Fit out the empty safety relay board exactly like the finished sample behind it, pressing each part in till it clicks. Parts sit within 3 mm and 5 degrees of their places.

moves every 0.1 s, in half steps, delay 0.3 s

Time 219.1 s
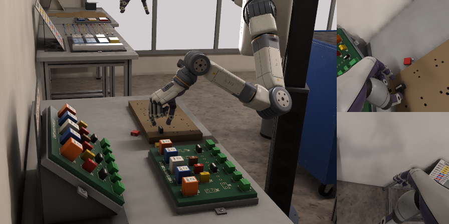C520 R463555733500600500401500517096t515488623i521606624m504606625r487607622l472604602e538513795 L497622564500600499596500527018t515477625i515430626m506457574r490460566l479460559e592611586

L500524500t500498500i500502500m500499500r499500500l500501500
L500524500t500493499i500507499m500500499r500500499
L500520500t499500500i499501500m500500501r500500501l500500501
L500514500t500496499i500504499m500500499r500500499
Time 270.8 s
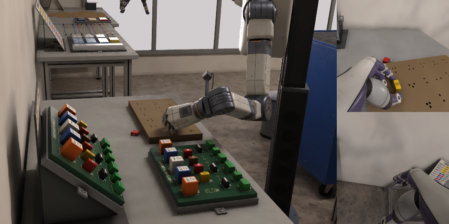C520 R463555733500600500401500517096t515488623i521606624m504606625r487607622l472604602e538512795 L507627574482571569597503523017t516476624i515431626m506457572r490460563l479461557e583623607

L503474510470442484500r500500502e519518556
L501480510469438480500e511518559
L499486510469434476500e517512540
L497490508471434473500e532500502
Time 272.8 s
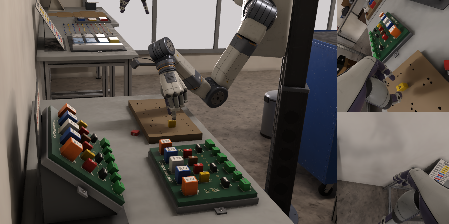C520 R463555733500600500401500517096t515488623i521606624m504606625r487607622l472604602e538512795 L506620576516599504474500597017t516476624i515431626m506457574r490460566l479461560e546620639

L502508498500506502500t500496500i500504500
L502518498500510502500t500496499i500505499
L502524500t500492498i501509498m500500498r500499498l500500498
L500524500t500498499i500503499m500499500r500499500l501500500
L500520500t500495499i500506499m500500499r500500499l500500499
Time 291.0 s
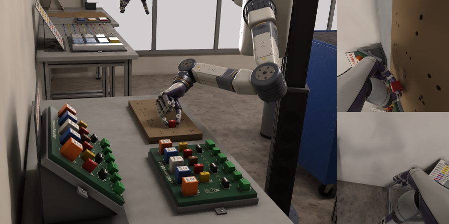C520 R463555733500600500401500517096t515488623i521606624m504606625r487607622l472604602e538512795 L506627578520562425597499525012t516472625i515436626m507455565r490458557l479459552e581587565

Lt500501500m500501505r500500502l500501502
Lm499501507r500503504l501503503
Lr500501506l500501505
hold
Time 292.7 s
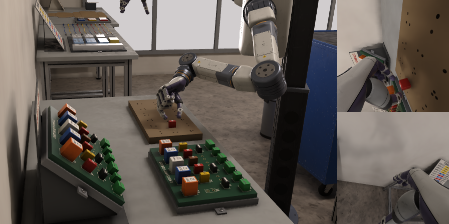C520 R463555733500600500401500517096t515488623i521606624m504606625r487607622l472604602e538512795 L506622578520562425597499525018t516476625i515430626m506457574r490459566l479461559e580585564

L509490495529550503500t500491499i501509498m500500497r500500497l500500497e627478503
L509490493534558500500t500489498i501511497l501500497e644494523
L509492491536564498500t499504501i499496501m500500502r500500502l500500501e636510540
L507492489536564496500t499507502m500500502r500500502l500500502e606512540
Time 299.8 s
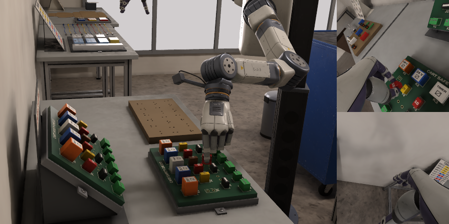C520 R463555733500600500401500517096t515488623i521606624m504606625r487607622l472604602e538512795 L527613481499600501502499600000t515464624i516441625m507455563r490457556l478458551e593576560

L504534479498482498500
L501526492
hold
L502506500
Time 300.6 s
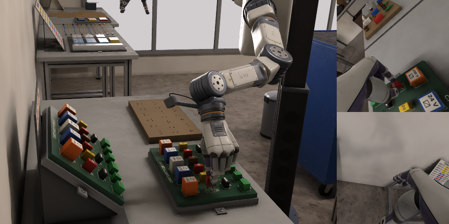C520 R463555733500600500401500517096t515488623i521606624m504606625r487607622l472604602e538512795 L529621472500600500474500597000t515464624i516441625m507455563r490457556l478458551e579570558

L502504504498496502500
L502508504
L502508500500498500500
L498510500
L498510500e498494498
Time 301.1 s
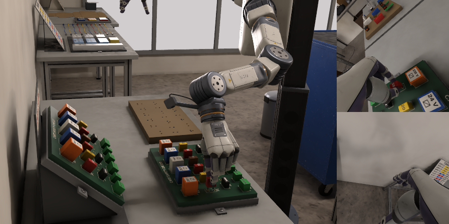C520 R463555733500600500401500517096t515488623i521606624m504606625r487607622l472604602e538512795 L529622472499600499473501596000t515464624i516441625m507455563r490457556l478458551e580571558

L500510500
hold
Lt503485495
hold
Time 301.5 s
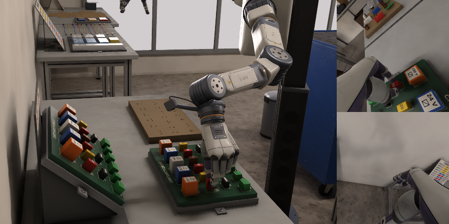C520 R463555733500600500401500517096t515488623i521606624m504606625r487607622l472604602e538512795 L529624473499600499472501596000t515463624i516441625m507455563r490457556l478458551e580571558

hold
L500514500t504479492i504519493
L500522500t504478491i504521492
L502532500i503522491
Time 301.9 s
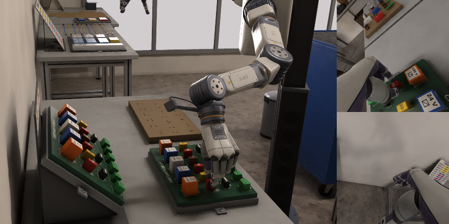C520 R463555733500600500401500517096t515488623i521606624m504606625r487607622l472604602e538512795 L529624472499600499472501596000t515464624i516441625m507455563r490457556l478458551e580571558

L500538500t502479491
L500534498
Li498523490
Lt501479491i497522490
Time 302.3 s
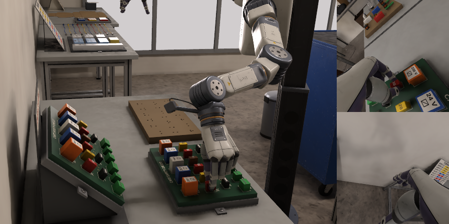C520 R463555733500600500401500517096t515488623i521606624m504606625r487607622l472604602e538512795 L529625473499600498472501596000t517462624i520440626m507455563r490457556l478458551e579571558

L500526498
hold
L500514498t502482493i495518492
L498498498t501484495i493515494
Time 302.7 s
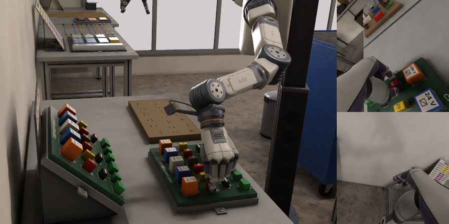C520 R463555734500600500401500517096t515488623i521606624m504606625r487607622l472604602e538512795 L529626473499600498472502596000t514462623i520441626m507455563r490457556l478458551e578572558

L498490498t501486496i495514495
Lt504487496i500513495
L504492502t505487496i502512496
Lt504487496i501511496
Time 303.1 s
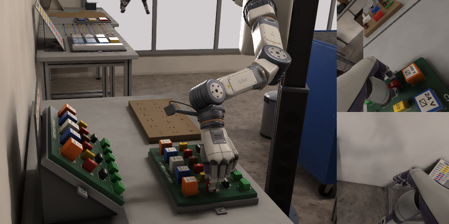C520 R463555733500600500401500517096t515488623i521606624m504606625r487607622l472604602e538512795 L529626472499600499472501596000t513463624i518441625m507455563r490457556l478458551e579572558

Lt502488496i501510497
Lt501491497i501507497
Lt501497499i501503499
Lt501501500i501499500
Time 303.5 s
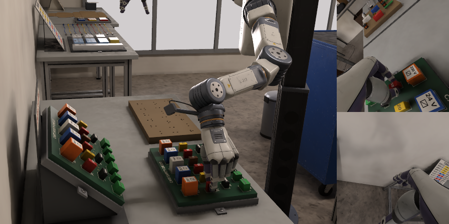C520 R463555733500600500401500517096t515488623i521606624m504606625r487607622l472604602e538512795 L529626472499600499472500596001t515464624i516441625m507455563r490457556l478458551e579571558

L500498502t501503500i500497500
Lt500504500i500496500
hold
Lt500504500m500500502r500501501l500501501
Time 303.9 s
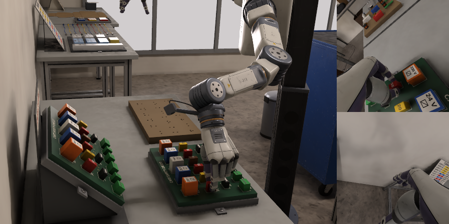C520 R463555732500600500401500517096t515488623i521606624m504606625r487607622l472604602e538512795 L529626472499600499472501596002t514465624i517440625m507455563r490457556l478458551e579571558

Lt500502500i499500500m500501506r500501502l500500503
L502496500i499500500r500502506l500501504
L502478502m500499505r500501504l501502506
L505460507500502502500m499499504r500503504
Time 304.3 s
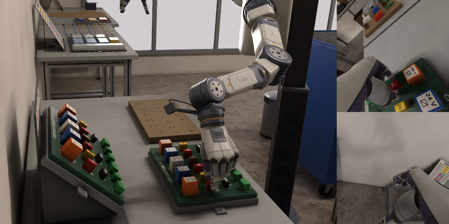C520 R463555733500600500401500517096t515488623i521606624m504606625r487607622l472604602e538512795 L529625473499600499472501596008t514469624i517436625m507455563r490457556l478458551e579571558

L517444526505508507500r500501505l500500502
L536438546507512511500l500500502
L552432564512518515500m500500502
L563432575514522518500l501501502
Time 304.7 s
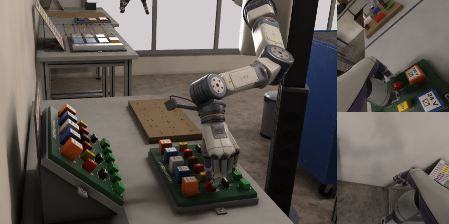C520 R463555733500600500401500517096t515488623i521606624m504606625r487607622l472604602e538512795 L529622473499600499472500596010t514470624i516436625m507456570r490459561l478460557e581571558

L566438583517526520500m500500502r500500501e593544537
L569444586517526520500e585540540
L567448589519528520500m500501501e575532539
L567450589520528518500m500501501
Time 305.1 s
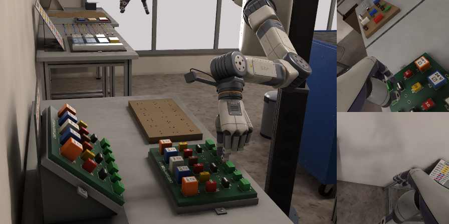C520 R463555733500600500401500517096t515488623i521606624m504606625r487607622l472604602e538512795 L537609484490599506483492598009t514471624i516436625m506456572r490460565l478460559e597578562

L565452585522526515500
L558456580522524515500
L549462569520522512500
L541468557517520510500
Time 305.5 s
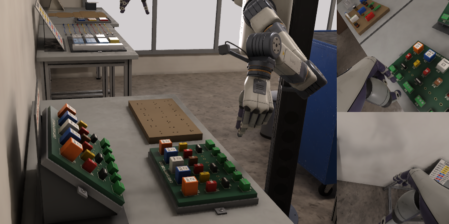C520 R463555733500600500401500517096t515488623i521606624m504606625r487607622l472604602e538512795 L550598501479596519502481598009t514471624i516436625m506456574r490460566l479461560e613585570

L534474546515516508500
L527482537513512506500e523494509
L513490523e521490506
L505496509
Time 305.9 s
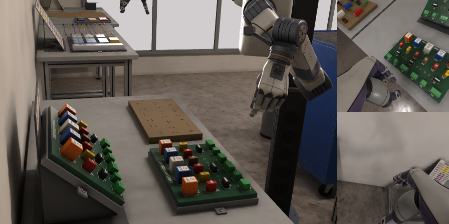C520 R463555733500600500401500517096t515488623i521606624m504606625r487607622l472604602e538512795 L560590515475591533518471594009t514471624i516436625m506457574r490460566l479461560e619588574

hold
hold
hold
hold
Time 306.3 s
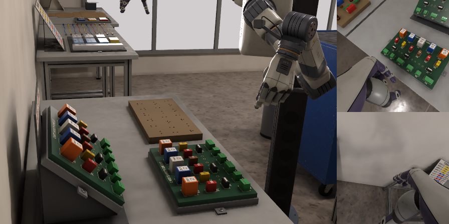C520 R463555733500600500401500517096t515488623i521606624m504606625r487607622l472604602e538512795 L564588521475589539524466591009t514471624i516436625m506457574r490460566l479461560e622587576

hold
hold
hold
hold
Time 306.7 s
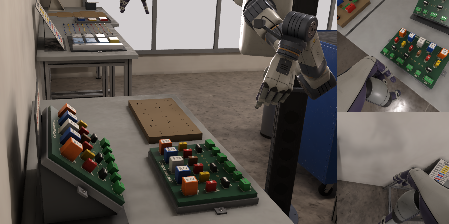C520 R463555733500600500401500517096t515488623i521606624m504606625r487607622l472604602e538512795 L564588521475588539524466591009t514471624i516436625m506457574r490460566l479461560e622587576

hold
hold
hold
hold
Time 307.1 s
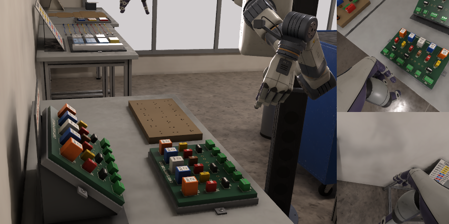C520 R463555733500600500401500517096t515488623i521606624m504606625r487607622l472604602e538512795 L564588521475588539524466591009t514471624i516436625m506457574r490460566l479461560e622587576

hold
hold
hold
hold
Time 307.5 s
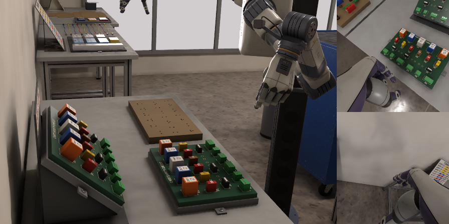C520 R463555733500600500401500517096t515488623i521606624m504606625r487607622l472604602e538512795 L564588521475588539524466591009t514471624i516436625m506457574r490460566l479461560e622587576

done
